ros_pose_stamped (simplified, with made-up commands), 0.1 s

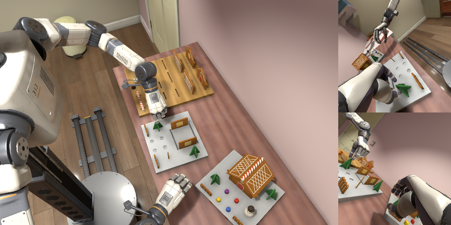R 490 -228 111, 46 49 -74, 52 53 67, 30, tips 15 24 124, 21 69 126, 4 69 125, -12 70 122, -27 72 109. L 445 98 97, 1 -4 -100, -16 99 -4, 12, tips 15 -28 125, 15 -66 125, 7 -45 69, -10 -40 63, -21 -39 56. Base. Camera 463 -589 1070, 4 59 -81, 98 -16 -7
right_pose: {position: {x: 0.4896, y: -0.2275, z: 0.1113}, orientation: {x: 0.353, y: 0.864, z: 0.335, w: 0.131}}
right_gripper: {position: 0.0301}
right_thumb: {thumb_x: 0.0150, thumb_y: 0.0241, thumb_z: 0.1241}
right_index: {index_x: 0.0210, index_y: 0.0694, index_z: 0.1255}
right_middle: {middle_x: 0.0041, middle_y: 0.0689, middle_z: 0.1254}
right_ring: {ring_x: -0.0124, ring_y: 0.0697, ring_z: 0.1217}
right_little: {little_x: -0.0275, little_y: 0.0720, little_z: 0.1092}
left_pose: {position: {x: 0.4449, y: 0.0984, z: 0.0967}, orientation: {x: -0.081, y: 0.997, z: -0.019, w: 0.005}}
left_gripper: {position: 0.0122}
left_thumb: {thumb_x: 0.0148, thumb_y: -0.0281, thumb_z: 0.1247}
left_index: {index_x: 0.0154, index_y: -0.0660, index_z: 0.1253}
left_middle: {middle_x: 0.0066, middle_y: -0.0447, middle_z: 0.0686}
left_ring: {ring_x: -0.0096, ring_y: -0.0402, ring_z: 0.0630}
left_little: {little_x: -0.0212, little_y: -0.0391, little_z: 0.0558}
base: {forward: 0.0000, left: 0.0000, turn_left: 0.000}

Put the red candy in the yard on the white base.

right_pose: {position: {x: 0.4893, y: -0.2274, z: 0.1115}, orientation: {x: 0.353, y: 0.864, z: 0.335, w: 0.131}}
right_gripper: {position: 0.0302}
right_thumb: {thumb_x: 0.0151, thumb_y: 0.0236, thumb_z: 0.1245}
right_index: {index_x: 0.0210, index_y: 0.0688, index_z: 0.1257}
right_ring: {ring_x: -0.0125, ring_y: 0.0702, ring_z: 0.1218}
right_little: {little_x: -0.0274, little_y: 0.0722, little_z: 0.1092}
left_pose: {position: {x: 0.4448, y: 0.0984, z: 0.1067}, orientation: {x: -0.081, y: 0.997, z: -0.019, w: 0.004}}
left_gripper: {position: 0.0123}
left_thumb: {thumb_x: 0.0149, thumb_y: -0.0280, thumb_z: 0.1247}
left_index: {index_x: 0.0151, index_y: -0.0656, index_z: 0.1252}
left_middle: {middle_x: 0.0066, middle_y: -0.0444, middle_z: 0.0700}
left_ring: {ring_x: -0.0097, ring_y: -0.0401, ring_z: 0.0647}
left_little: {little_x: -0.0212, little_y: -0.0391, little_z: 0.0578}
base: {forward: 0.0001, left: -0.0002, turn_left: 0.000}
